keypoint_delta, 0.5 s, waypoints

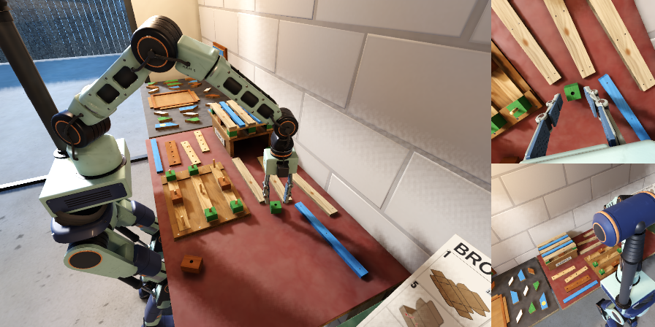R 101 568 588, 0 100 1, 100 0 8, 53. Base. Camera 630, -1 59 81, 100 1 0

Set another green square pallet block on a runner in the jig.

R499535499501501499501501501
